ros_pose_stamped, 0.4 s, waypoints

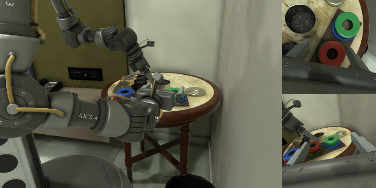R 395 -105 270, 72 69 0, 69 -72 0, 110. L 442 92 233, 49 -11 -87, -21 -98 0, 100. Base. Camera 56 -697 532, 36 85 -38, 91 -40 -4
right_pose: {position: {x: 0.3952, y: -0.1052, z: 0.2697}, orientation: {x: -0.658, y: -0.263, z: -0.655, w: 0.263}}
right_gripper: {position: 0.1100}
left_pose: {position: {x: 0.4415, y: 0.0915, z: 0.2333}, orientation: {x: 0.961, y: -0.104, z: 0.257, w: 0.027}}
left_gripper: {position: 0.0996}
base: {forward: 0.0000, left: 0.0000, turn_left: 0.000}

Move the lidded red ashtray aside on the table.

right_pose: {position: {x: 0.3951, y: -0.1053, z: 0.2697}, orientation: {x: -0.657, y: -0.263, z: -0.655, w: 0.263}}
left_pose: {position: {x: 0.4231, y: 0.0758, z: 0.2294}, orientation: {x: 0.958, y: -0.124, z: 0.256, w: 0.033}}
